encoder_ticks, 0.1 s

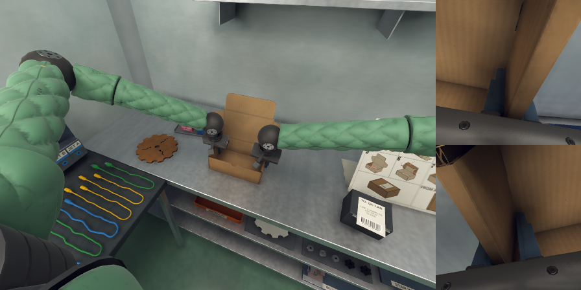R joints 90 26 -112 110 66 -69 95, 710 13 31, 25 0 -97, 7 100 2, 19. L joints 96 49 -121 114 66 -58 71, 730 233 25, 26 -2 -96, 6 100 0, 9. Torso joints 656. Base. Camera 142 30 650, 69 24 -69, 33 -95 0
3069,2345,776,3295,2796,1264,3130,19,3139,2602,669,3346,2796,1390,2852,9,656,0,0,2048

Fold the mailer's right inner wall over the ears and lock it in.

3068,2345,770,3292,2790,1259,3127,12,3141,2603,669,3346,2799,1391,2843,0,656,0,0,2048
